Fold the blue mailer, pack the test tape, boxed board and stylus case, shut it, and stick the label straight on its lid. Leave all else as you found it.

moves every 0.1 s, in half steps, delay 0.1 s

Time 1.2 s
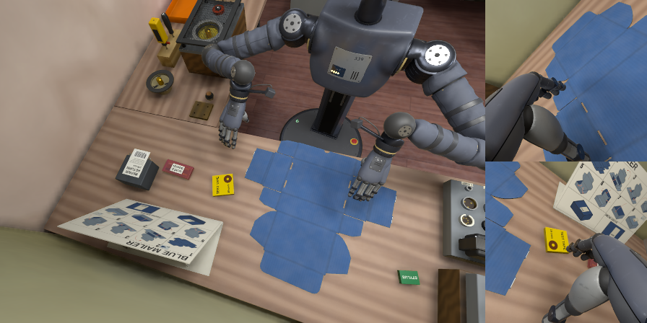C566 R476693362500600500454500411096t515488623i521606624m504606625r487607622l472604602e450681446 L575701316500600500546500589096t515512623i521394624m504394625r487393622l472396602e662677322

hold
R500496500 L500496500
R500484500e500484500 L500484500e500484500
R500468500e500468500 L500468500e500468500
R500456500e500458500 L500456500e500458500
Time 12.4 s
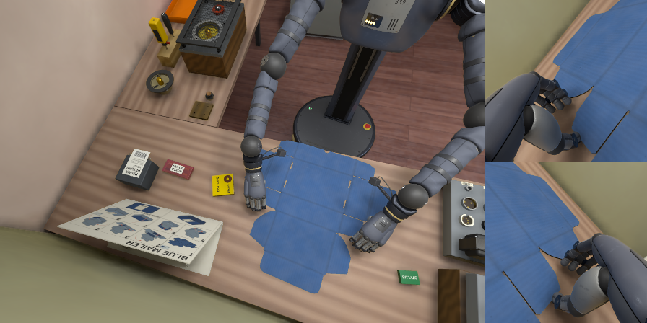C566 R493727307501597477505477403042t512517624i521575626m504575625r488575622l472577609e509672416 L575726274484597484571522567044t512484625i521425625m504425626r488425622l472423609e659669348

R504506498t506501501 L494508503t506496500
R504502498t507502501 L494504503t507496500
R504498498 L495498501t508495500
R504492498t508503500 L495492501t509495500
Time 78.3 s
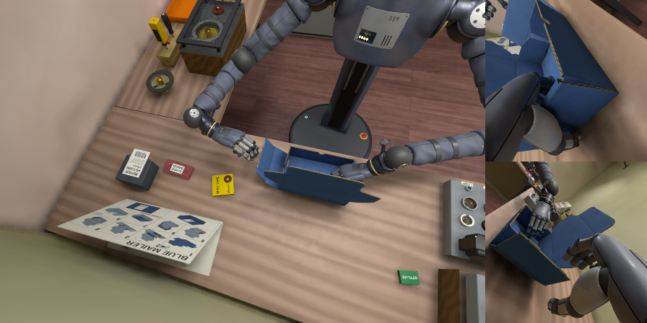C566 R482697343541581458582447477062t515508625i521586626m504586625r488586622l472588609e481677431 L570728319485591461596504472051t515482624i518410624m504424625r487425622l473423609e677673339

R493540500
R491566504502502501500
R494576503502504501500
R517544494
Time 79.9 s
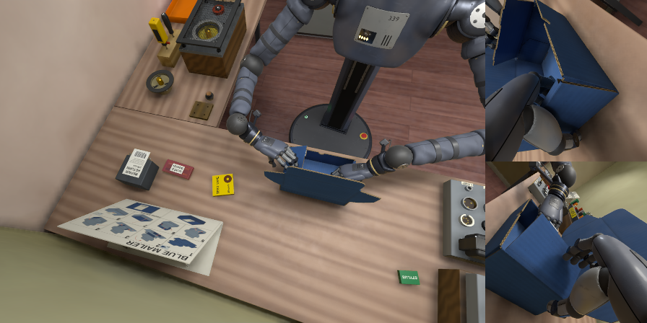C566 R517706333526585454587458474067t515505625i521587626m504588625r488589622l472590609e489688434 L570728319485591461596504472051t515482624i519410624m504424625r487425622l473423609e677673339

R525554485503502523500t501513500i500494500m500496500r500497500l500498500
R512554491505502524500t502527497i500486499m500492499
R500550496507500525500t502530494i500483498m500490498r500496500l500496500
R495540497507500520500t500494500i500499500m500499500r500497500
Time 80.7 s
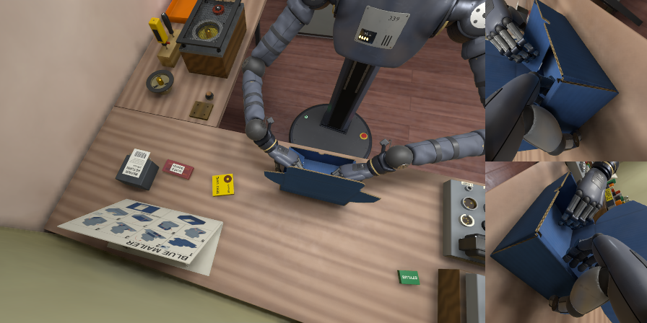C566 R519721331503591459595485472055t515511624i521582625m504580625r488581622l473582609e490689432 L570728319485591461596504472051t515482624i519409624m504424625r487425622l473423609e677673339

R492514498504500505500 Ll500490500
R493512496504500505500i500495500r500497500 Lt500500501m500501500r500502500l500502500
R496510495504500505500t500505500i500495500m500498500r500497500l500497500 Lt500503500m500498500r500497500l500498500
R496510495504500505500i500495500r500497500
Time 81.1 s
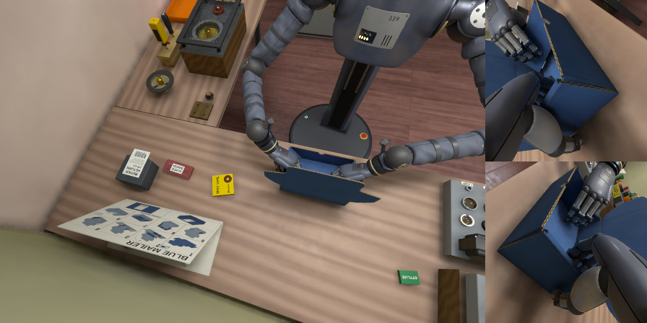C566 R518722332499592461595488472043t515522624i520580625m504580625r488577622l473578609e490688432 L570728319485591461596504472058t515487624i518409624m504420625r487420622l473418610e677673339

R495510497502500504500t500503500i500495500m500497500r500497500l500497500
R495510497502500504500t500503500i500495500m500497500r500497500l500497500
R495510497504500505500t500503500i501495500m500497500r500497500l500497500
R495508497t500503500i501495500m500497500r500497500l500497500 Lt500501500
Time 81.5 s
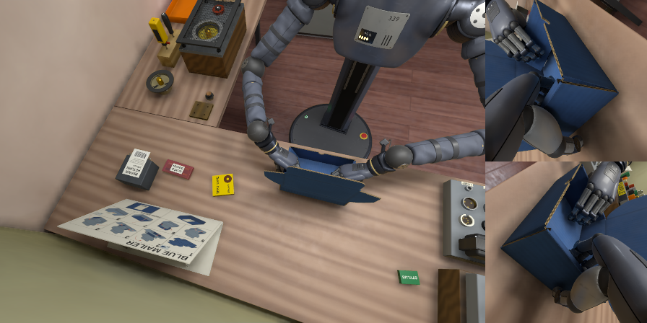C566 R518724332497593462595492471036t515525624i520576625m504576625r488573622l472575609e490688431 L570728319485591461596504472062t515490624i518410624m504416625r487415622l473414609e677673339

R495506497503500502500t500505499i500494499m500497499r500497500l500497500 Li502508501
R495506497503500502500t500506498i500494499m500496499r500497500l500497500 Li502509501
R495506497504500505500t500507498i500493499r500497500 Li503510501
R495506497t501506499i500493499m500497500l500498500 Li503511501
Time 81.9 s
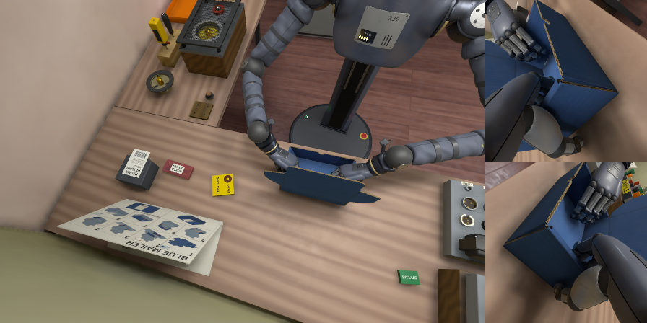C566 R517724332495593464596494471026t515531623i521573625m504572624r488569622l472571609e490687430 L570728319485591461596504472062t515490624i518410624m504416625r487415622l473414609e677673339

R495504497504500505500t501505499i500493499r500498500 Li503512501
R495504497504500505500t501506499i500492499m500497500r500498499l500498500 Li503514501
R493506496505500507500t501507498i500491498m500496499r500497499 Li503515501
R493506496504502509500t500508497i500490498m500496499 Li504516501
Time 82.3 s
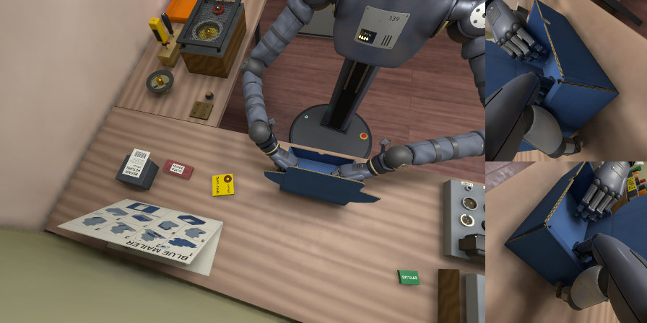C566 R517724332492594466596498471023t516533623i521572625m504571625r488568622l472569609e489687429 L570728319485591461596504472062t515490624i519410625m504416625r487415622l473414609e677673339

R495506497506504510500t500510497i500489498m500495499l500499500 Li504516501
R496506495506506513500t500510497i500489498 Lt500500501i504517501
R496506495506506513500t501511497i500488498 Li504518501
R494508494502504508500t501513496 Li504519500
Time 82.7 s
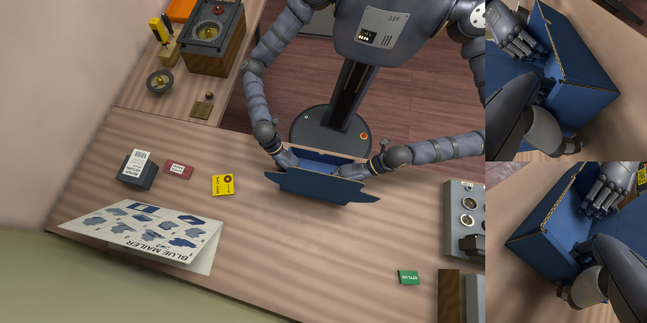C566 R517724332483594470595507469021t516534623i521571625m504570624r488567621l472568609e489686428 L569728319485591461596504472062t515491624i520411625m504416625r487415622l473414609e676673339

Rt501514495i500488498m500495499 Lt501500500
Rt501516494i499488497 Li503520499
Rt501517494i499487497r500498500 Li503520499
Ri499486497m500494499 Li503521499
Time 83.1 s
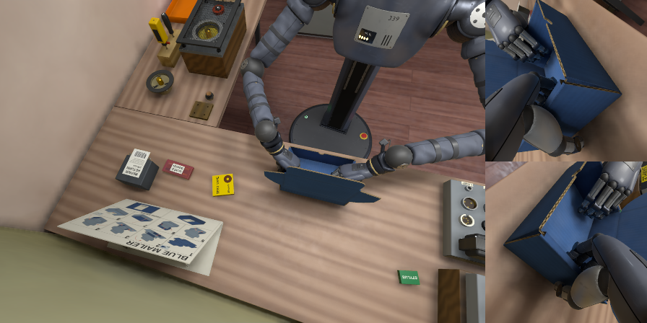C566 R517724332482593470594508468021t516534623i521570625m504569624r488567621l472568609e489685427 L569728319484591461596505472062t515491624i521412626m504416625r487415622l473414609e676673339

Rt501518493 Li503521498
Rt501520492i500485496r500497499 Li502522498
hold
R499504495500500500500t501521491i500484496m500493498 Li502521498
Rt501522490
Rt502526489i499482496m501492498l500498500 Li502519498
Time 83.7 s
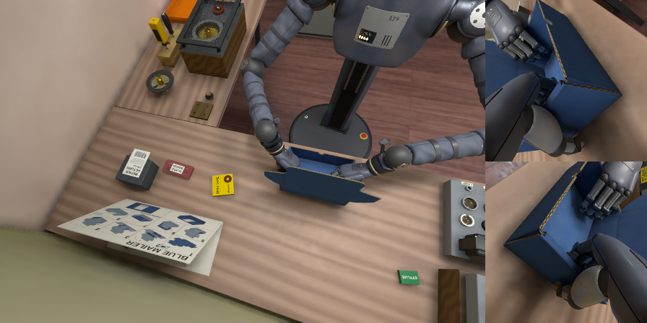C566 R517724332482593469595508469020t516534623i521570625m504569625r487566621l472568609e489685427 L569727319484591461596505472059t515491624i521417625m504416625r487415622l473414609e676673339

Lt499499500
R500502496500500500500t502527488i500481495m501491498 Li502515499
Rt502528486i500481494m500491497
Rt502531486i500480494m500490497l500498500 Li501510500
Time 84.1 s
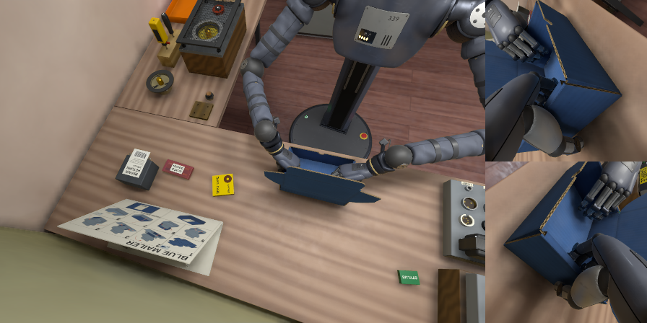C566 R517724332483593469595507469018t516534623i521568625m505567625r487565621l472566609e489686428 L569727319485591461596504472056t515491624i522424624m504416625r487415622l473414609e676673339

Rt503532485i499480494r500498500 Li501507501
Li501505501
Rt503532483i499482494m500492497r500497500l500498500 Lt501499500i501503501
Rt503531483i499484494m500493498r500497499l500497500 Li501500501
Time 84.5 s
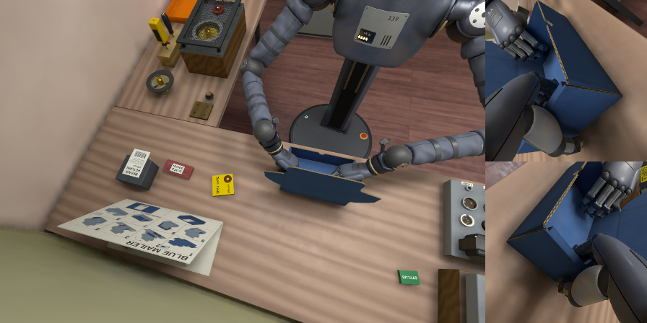C566 R516724332482593469595508468004t515541621i521560624m504561623r487563621l472564609e489686428 L569727319485591461596504472055t514491624i522425625m504416625r487415622l473414609e676672339

Rt504531483m500493498r500497499 Li501498501
R508500493t504532482i499484494m500493498r500497499l500498500 Li502497501
R506502494502500501500t505533481i500483494m500492498l500498500 Li502495501
R502506492503500502500t505531482i500484494m500493497 Li502494501
R502506492503500502500t504527486i500487495m501494498r501499500 Lt501500500i502493501
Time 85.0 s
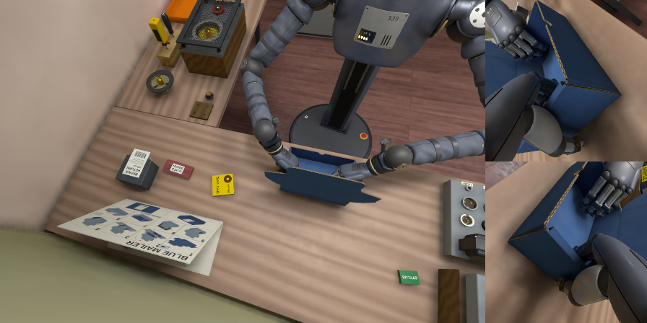C566 R516724332481593470594509468003t515541622i520559624m504560624r487561620l472561609e489685428 L570727319485591461596503472056t515490624i521423625m504416625r487415622l473414609e677672339

Rt502519492i500491497m501496499 Li502492501
Rt500507498i500497499m500499500r500499500 Lt500501500i502492501
Rt500499500i500501500m499501500r499501500l500501500 Li502491501
R501506494t500499500i500502500m499502500r499503500l500503500 Li503490501
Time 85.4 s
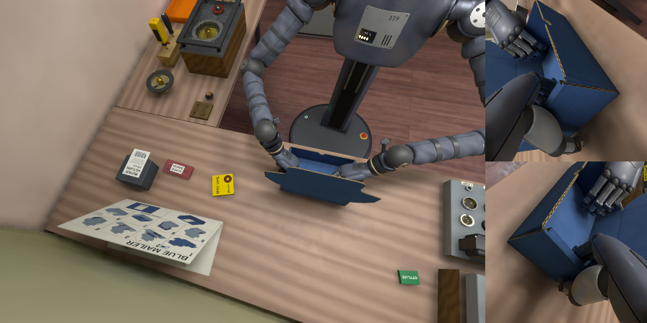C566 R516724332481594470594510468005t515539623i520560624m504560624r488560620l472560609e489685427 L570727319486591461596503472057t516490624i521421625m504416625r487415622l473414609e677672339

Rt500498499i500503500m500503500r500504500l500504500 Li503489501
Rm500503500r500501500 Li503488501
R499504495t500497499i500504500m500504500r500501500l500505500 L501532494i503488501
Rt500492501m500503501r500502501l500506500 Li503487501
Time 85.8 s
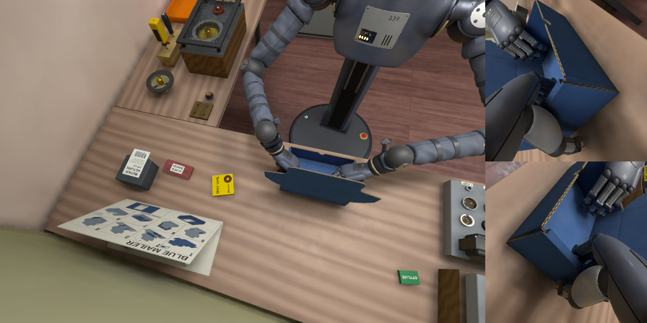C566 R516725332481594471594510468013t515535622i520563624m504564624r487563620l472564609e489685427 L570727319486591461596503472058t515491624i521420625m504416625r487415622l473414609e677672339

Rt500488502i500505501m500505501r500506501l500507500 Li503486501
Ri501504501r500506501l500505500 Li503485501
R496506495t500495501i501504501 Li504484500
R496512495504502498500 Li504483500
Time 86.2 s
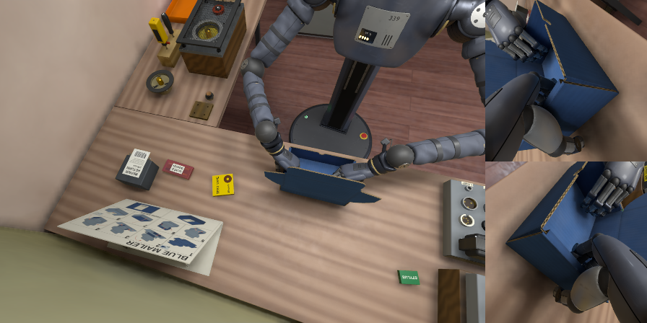C566 R516724332481594470594510468028t515525624i521568625m504568625r487569621l472571609e489685427 L570727319486591461596503472058t515491624i521420626m504416625r487415622l473414609e677672339

R496516495506502497500t501501500i500501500r500498500l501498500
R496514495505500499500t501507499i500496499m500499500 Li504482499
Rt500502500i500498500m500498500 L501534494i504481499
Rt501509498i500495499
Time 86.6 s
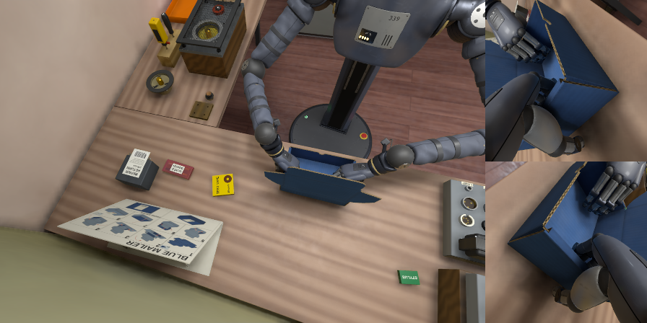C566 R516726332481595473594510468025t515527624i521567625m504568625r487568621l473570609e490685426 L570727319486591461596503472060t515491624i521415625m504416625r487415622l473414609e677672339

R498502496t500500501i500499501m500497501r500498500l500497500
Rt500506499i500497500m500498500 Li505497500
Rt502519494i499491497m501495498r500496500l500495500 Li505503501
Rt503530487i499485494m501493496l500497500 Li505506501
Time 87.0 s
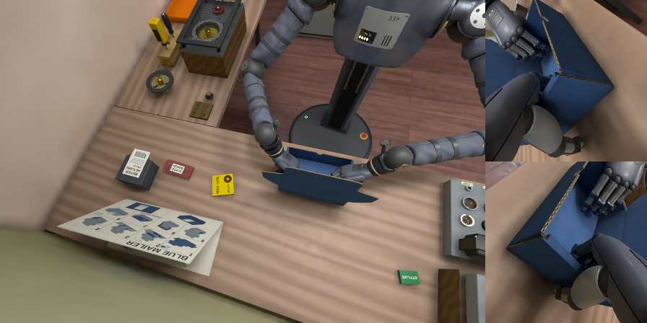C566 R516726332481595473594510468020t515530624i521564625m504565625r487566621l473567609e490685426 L570728318486591461596503472067t515491624i520401624m504416625r487415622l473414609e677673339

Rt500496501i500500501m500497501r500497500 Lt500499500i505509502
Rt500502500i500503502m500501501r500496500l500497500 Li505511502
Rt502515495i500496499m500499500 Li505512502
Rt504530486i500487494m500494497 Li504514501
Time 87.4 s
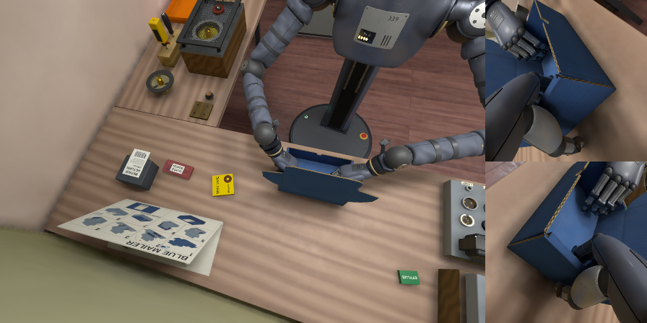C566 R516726332481595473594510468014t515532624i521560624m504562625r487561621l473563609e490685426 L570728318485591461596504472066t515491624i520404625m504416625r487415622l473414609e677673339

Rt503526489i500491496m500496498 Li504516501
R505500496t503528487i499490496m500495498r500498500l500497500 Li504518501
Rt505533482i499483493m500493498 Li504517501
Rl500498500 Li504518500
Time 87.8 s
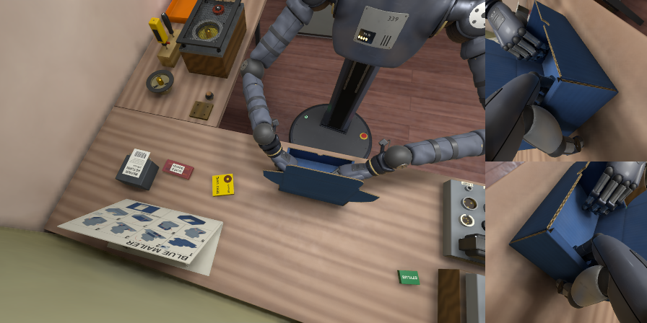C566 R515727332481595474594510468004t515538622i520557623m504558623r487559621l473561609e490685426 L569728319485591461596504472063t515491624i521408625m504416625r487415622l473414609e677673339

Rt505533482i499480492m500491497r501494498l500498500 Li504519500
R502500497t504534481i497479491m501491496l500498500 Li503518500
Rt504535481m501490496l500498500 Li503517500
R499498497i497479490 Li503517500
hold
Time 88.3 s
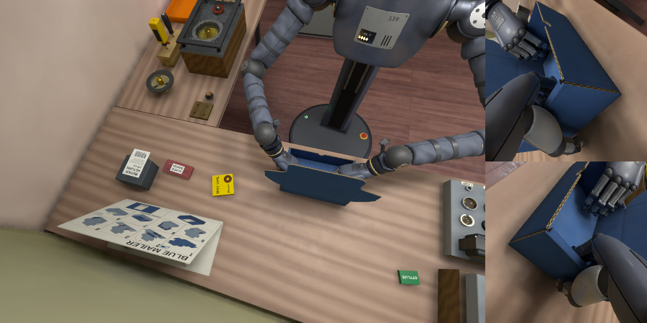C566 R516726332482595473594509468003t516538623i524556624m505557623r488558621l473558609e490685426 L569728319485591461596504472061t515490624i521414625m504416625r487415622l473414609e677673339

Lt500501500i502517500
hold
hold
Lt501500500i502517499
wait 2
Rt503530485i499483493m500492496r500496499l500499500 L513514494i502518499
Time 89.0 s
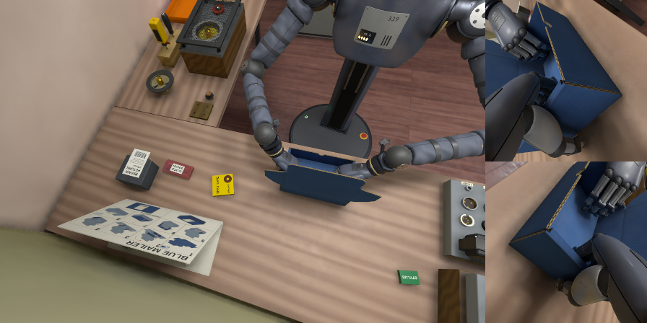C566 R516726332482595474594509468003t516539623i521557624m505557624r488558621l472558609e490685426 L569727319484591461596505472061t515491624i522415625m504416625r487415622l473414609e676673339

R499498495t502521490i499488495m500494497r500497499 L513494494498500487500t500499500
Rt501508497i499496498m500498499r500499500l500499500 L507460495i501515499
Rt500499500i500501500m500501500r500501500l500501500 L498426499t500498500m500501500r500501500l500501500
R501500503t500498500i500502500m500502500r500503500l500503500 L494410503503494499500i498490501
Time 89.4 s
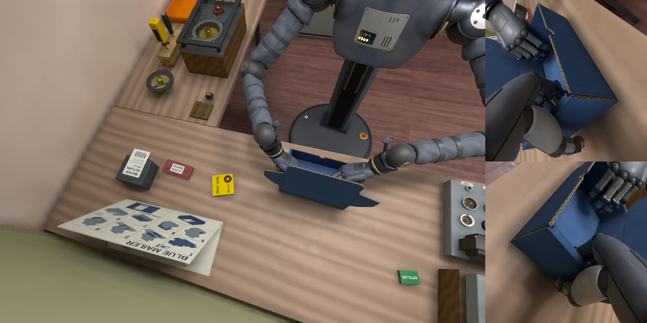C566 R516726331482595474594510468005t516537623i521558624m505558624r487557622l472557609e490685426 L570722318488591461596500472052t515491624i523432625m504416625r487415622l473414609e677671338

R501498503t500500499i500501500r500502500 L493416508510484503500t500497500i498488501m500502500r500503500l500502500
R499498502496500502500t500499500i500501500m500502500r500503500l500503500 L492430509513474505500i498489500l500502500
R500498500491500504500t500497500i500503500m500504500r500504500l500504500 L492442509514468508500t500496500i499497500m500503500r500504500l500503500
R501498498481500505500m500503500 L493448512514466508500t500495500i500502500m500501500
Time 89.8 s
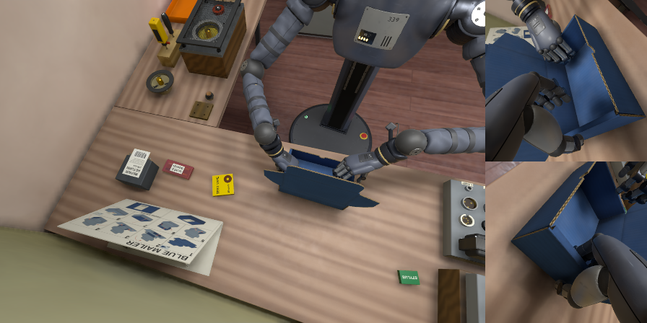C566 R516725331480594471594510468010t516535623i521560625m505561624r487561622l472561609e489685427 L569704320491594467599506489053t516488624i521420625m504418625r487418622l473417610e676666335

R501498498471498506500m500501500 L493448512514468508500t499497500m500503500r500503500
R498498499466498510500t500497501m500500501r500502500l500504500 L493448512516468509500t500494500i500503500m500502500r500502500l500502500
R498496499463500511500t499497501i500501501m500501501 L491448511516466509500t501485498i500507499m500505500r500504500l500504500
R499496497463500511500 L492448509514466508500t500499500i500501500m501500500
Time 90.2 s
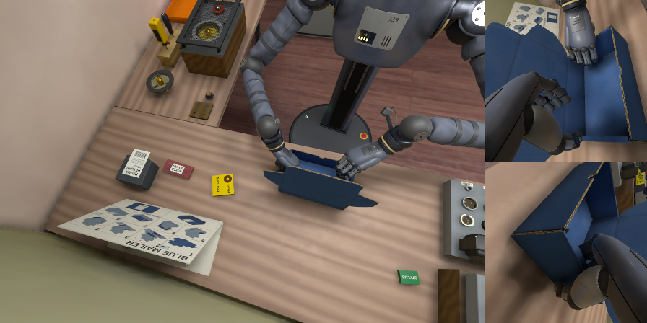C566 R515724330476584452594508467015t516532623i521562624m505562624r487564622l472565609e489688434 L568694322492596474599512512045t515483624i521423625m504421625r487421622l473419610e674666334

R500498496464498509500i500502501 L491448508513466510500t500491499i500506500m500504500r500504500l500504500
R500498496469498510500i500501500r500499500 L490448506512466511500t499505501i500499500l500502500e477492489
R498500496474500508500t500502500i500497500m499498500r500497500l500497500 L489448503512468511500t500497500i500502500m500501500r500502500l500503500
R498500499484500504500t501507499i500495499m500499500 L488450500511468513500t500504500i500499500m500503500
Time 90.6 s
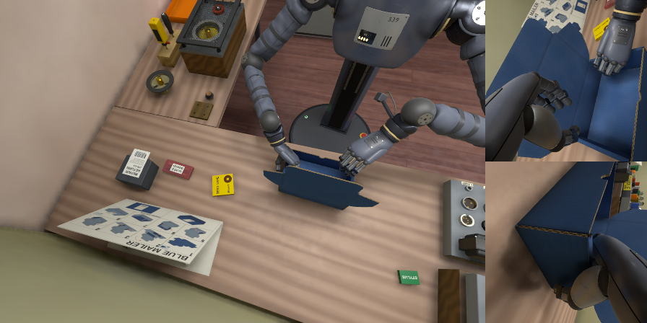C566 R515723328471568433594506466018t515530624i521564625m505563625r487564622l472566609e489691443 L565682324490598481591517537035t515477624i521428625m504425625r487425622l473423610e669665332

Rt500502500i500497500m500498500r500497500l500497500 L485452498510466515500t500501500i500501500m500503500r500502500l500502500
Rt500503500i500497500m500496500r500496500l500497500 L483450493507466516500t500497500i500502500m500501500
R500502500500500500500t500502500i500498500m500499500r500495500l500495500 L483450490504468516500t500500501i500501500m500502500r500502500l500501500
R500504500t501514496i500492498m500497499 L481452489503468518500t500494499i500503500
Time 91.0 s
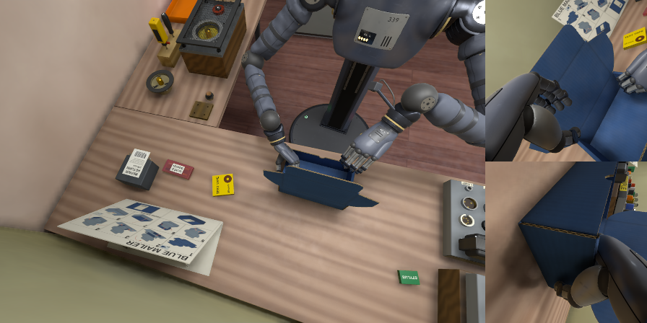C566 R515723328470565430594505465010t515534624i521560625m504560625r487560622l472562609e490692445 L562672323483597484577524560034t515476624i521429625m504427625r487427622l473425610e662664330

R500504500t503525490i499486495m500494498r500496500l500495500 L479454488503468518500t500501500i500501500m500503500r500501500l500502500
R500508500t504529486i499483493m500492497 L480454486502468517500t500496499i500502500m500501500
R502514501r501494498 L479454485501468519500t500502500i500499500m500499500r500501500
R502520501t504528487i499483493m500493497r501493497l500498500 L479454485501466519500t500497500i500502500m501500500
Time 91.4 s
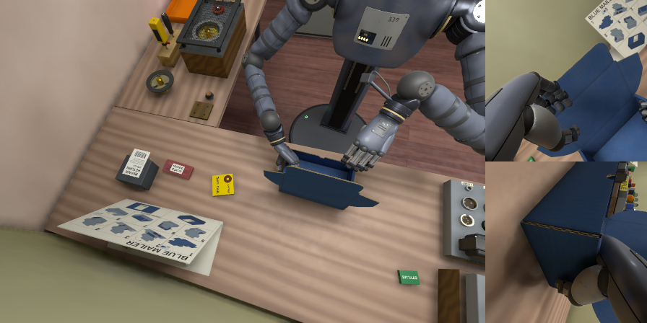C566 R515723328470564429594505465004t515538623i521557625m504558624r487557622l472557609e490692445 L557661320474594480556532576030t515474624i521430625m504429625r487428622l472427610e653664329

R502526501 L479456481502468517500t500501500m500503500r500503500l500502500
R500528500t504528486r501494498 L477464473503470515500t500493499i500504499m500502500r500502500
R500526500t505529486r501496498 L474474462505474515500t500500501i500502500m500502500r500503500l500502500
L476492458505484507500t500497500i500502500l500502500
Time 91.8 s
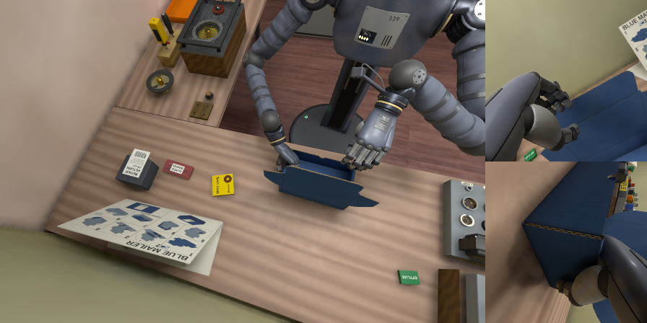C566 R515723328470564429594505465004t514538623i520556625m503557624r487556622l472556609e490692445 L553652316467591475532536587025t515472623i521433625m504431625r487431622l472429610e642661328

L484508460504494500500t501487497i500507499m500504499e497494498
L492510474t500498499i500501500m500501500
Lt499504501i500498501m500501501
Lm500500501
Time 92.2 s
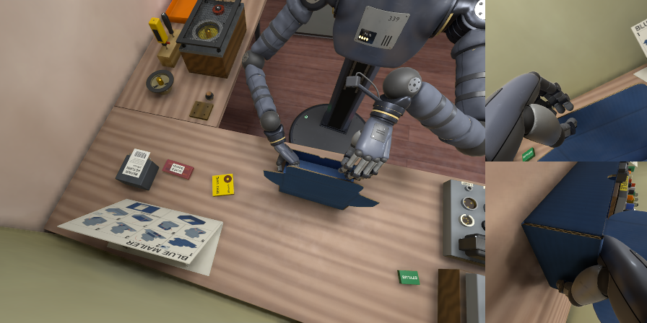C566 R515724328470564429594505465004t514538623i520556625m503557624r488556621l472556610e490692445 L550652310466591475527534590016t516465622i521437625m504433625r487432622l472430610e640660328

hold
L497504494
L494504483503502499500
L491504472504504500500
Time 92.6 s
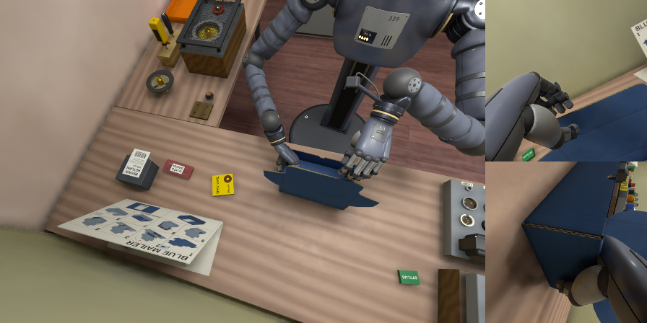C566 R515723328470564429594505465003t514538623i520556625m503557624r488556621l472556610e490692445 L550652309467591476528534590025t515473624i521433626m504433625r487432622l472430610e640660328

L490504466507506500500
L489506468507506500500t500499500i500501500m500501500r500501500l500502500
L492510477
L495518488503500499500t500497500i500504500m500504500r500504500l500504500
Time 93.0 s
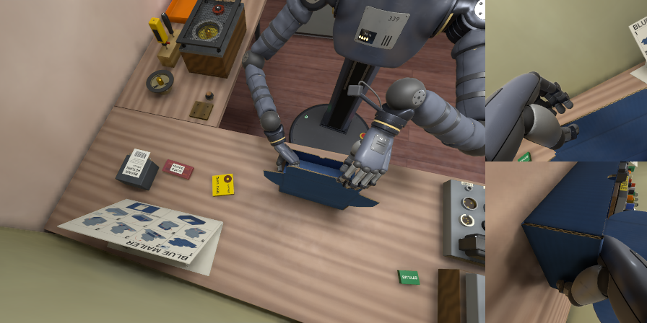C566 R515724328470564429594505465003t514538623i520556625m503557624r488556621l472556610e490692445 L548653304466592481531531590024t515472624i521434626m504433625r487433622l472431610e640660328

L497526494t501492498i500505499m500502499r500503500
L496530495503500499500t500497500i500504500m500503500r500503500l500504500
L497530494503500499500t501493498i500505498m500502499r500502500
L497526494504500498500t501485495i500509497m500505498r500504500l500504500
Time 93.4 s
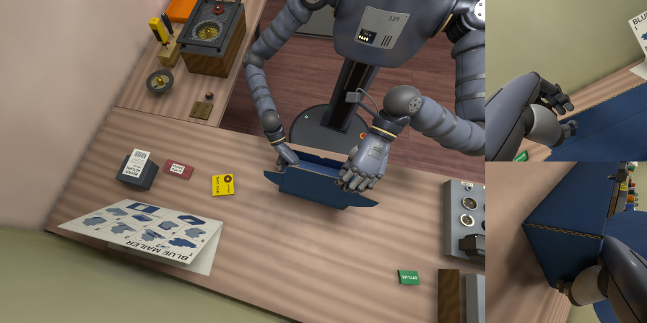C566 R515724328470564429594505465003t514538623i520556625m503557624r488556621l472556610e490692445 L548658303466592482531529590015t515467624i521438625m504436625r487436622l472435610e641662328

L496518495t500501500i500501500m499500500
L496510495503500499500t501493498i500504499m500502500r500505500l500504500
Lt502484493i499510496m500505498
L498502496503500499500t505466481i499519491m501511495r500503500l500503500
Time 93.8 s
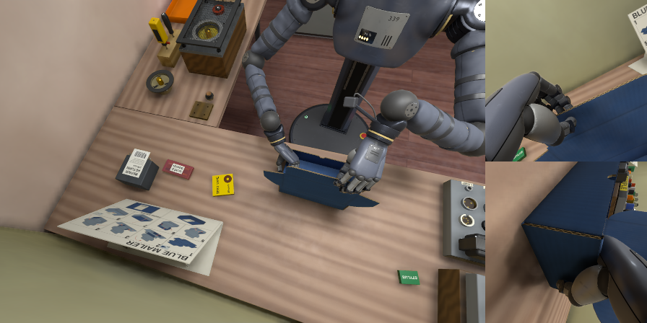C566 R515724328470564429594505465003t514538623i520556625m503557624r488556621l472556610e490692445 L548661303467593484531527591004t516460622i521443624m504439624r487441622l472439610e642664329

L498502496i499518492r500502500
Lt504472484i498520491m500507498r500502500l500502500
Li496521490r500502500
Lt502472484i494523489m500508497r500503500l500503499
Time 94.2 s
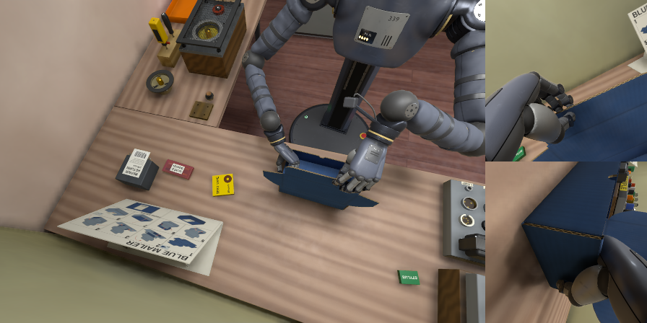C566 R515724328470564429594505465003t514538623i520556625m503557624r488556621l472556609e490692445 L548661303467593485531526591000t518455620i525444624m504444623r487443622l472442610e641664329

L501504503492500502500t502471483i496524489m501509496r501507497l501504499
L504504509483500506500r501508497l502504499
L505508515476500509500
L506510517471500511500e530520508
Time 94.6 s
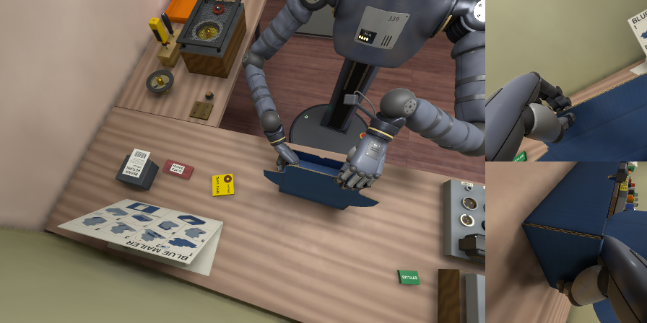C566 R515724328470564429594505465003t514538623i520556625m503557624r488556621l472556610e490692445 L549661304464590477531535588000t517456621i521445625m505445623r487446622l472443609e643665329

L507512520468500511500e529522510
L505514519468498511500e525526512
L504518514468498511500e523528516
L499522506468498511500i499525487m500509496r501505498e523528516
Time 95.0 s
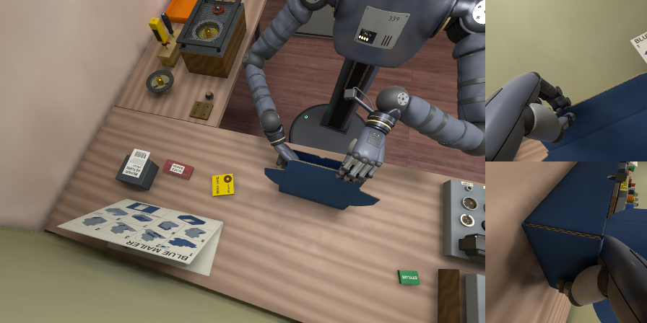C566 R515723328470564430594505465004t514538623i520556625m503557624r488556621l472556610e490692445 L550661309457579456527558577000t517455621i521444625m505445623r487446622l472443610e650670332

L496526495468498511500
L491532483471498511500
L487536471478498506500
L484538463485498503500
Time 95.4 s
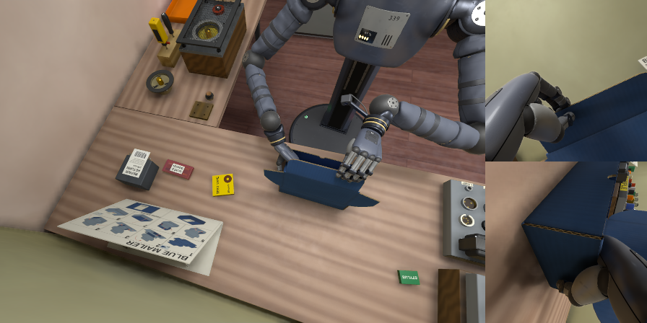C566 R515723328470564429594505465004t514538623i520556625m503557624r488556621l472556610e490692445 L550663307450560438521578559000t517454620i520443625m505444624r487446622l472442610e655676335

L482542459489498503500t502473484m500510495l503505498
L482546459495498501500
L484548460499498502500
L486548464499498502500r501507497l502503499
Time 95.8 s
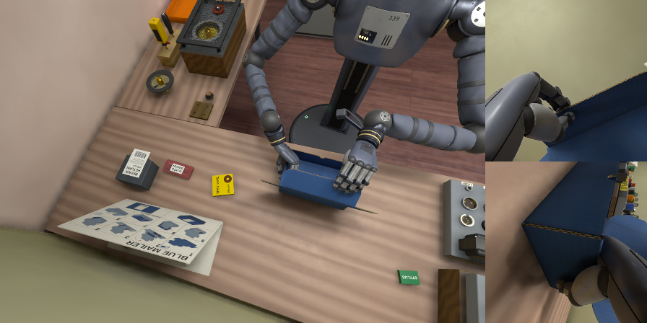C566 R515723328470564429594505465004t514538623i520556625m503557624r488556621l472556610e490692445 L547667300449554433519583553000t517455621i520444625m505444624r487445622l472443609e656679337

L486548469e494510506
L488548472500498500500e494508506
L490546478l501501500e494510506
L490540481t502473485i500522489
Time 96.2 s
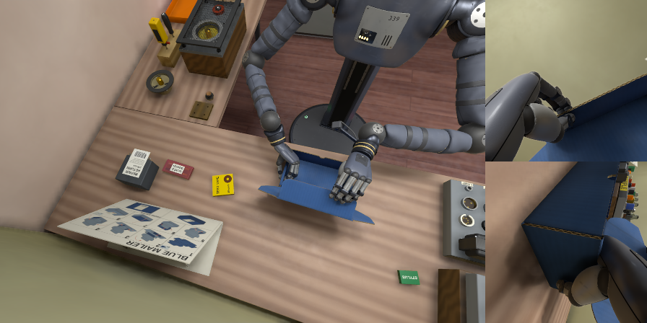C566 R515723328470564430594505465004t514538623i520556625m503557624r488556621l472556610e490692445 L546673296449552432518584551000t516456621i520445625m505444624r487444622l473444609e655680338

L494522487505498499500t501479490i500517492m499507496r501506497l500499500
L497506494508498498500t500487495i500511496m500505498r501504498
L498494496510498499500t500495498i500504499m500502499r500502499l500499500
L498490496511498497500t500500499i499499500m501499500r500499500
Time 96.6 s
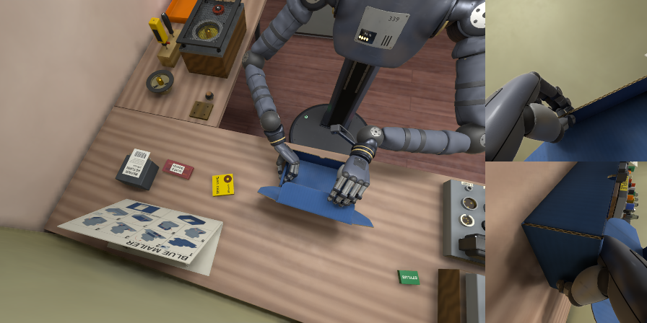C566 R515723328470564429594505465004t514538623i520556625m503557624r488556621l472556610e490693445 L545675295449554433518583553000t515458622i520445625m505444624r487444622l473443609e655680338

L498488496509500496500t500501499i499498500m500498500r500498500l500498500
L498486496509500496500t500499500i500500499m500499500r500499500l500499500
L499486497509498496500t500501500i500499500m500499500r500499500l500498500
L498484499509500496500t500506500i500495500m500495500r500493500l500493500
